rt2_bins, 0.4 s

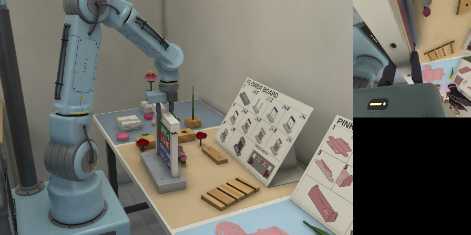R 411 141 225, 0 0 -100, 100 -9 0, 32. Base. Camera -44 -934 663, 38 85 -36, 91 -41 -1

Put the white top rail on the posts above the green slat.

0 129 127 114 127 126 128 255 128 128 128
